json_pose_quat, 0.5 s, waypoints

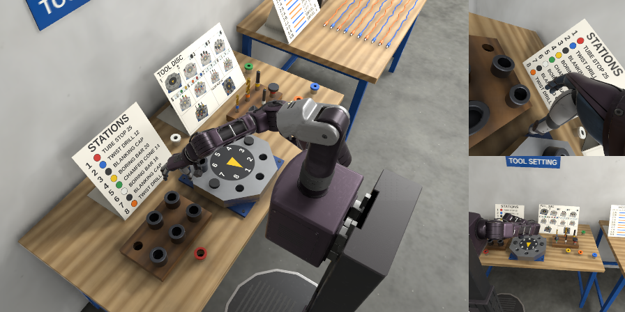R 506 -48 923, 0 -1 -100, 90 44 -1, 73, tips 13 -3 104, 20 82 105, 5 82 106, -9 34 55, -18 32 49. Base. Camera -47 472 1997, 33 -52 -79, -84 -54 1
{"arm": {"position": [0.506, -0.048, 0.923], "rotation": [0.000, 0.527, 0.850, -0.004], "gripper": 0.073, "thumb": [0.013, -0.003, 0.104], "index": [0.020, 0.082, 0.105], "middle": [0.005, 0.082, 0.106], "ring": [-0.009, 0.034, 0.055], "little": [-0.018, 0.032, 0.049]}, "base": [0.000, 0.000, 0.000]}

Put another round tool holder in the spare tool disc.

{"arm": {"position": [0.506, -0.002, 0.887], "rotation": [0.000, 0.465, 0.885, -0.002], "thumb": [0.012, -0.003, 0.104], "middle": [0.005, 0.083, 0.106], "little": [-0.018, 0.032, 0.050]}}
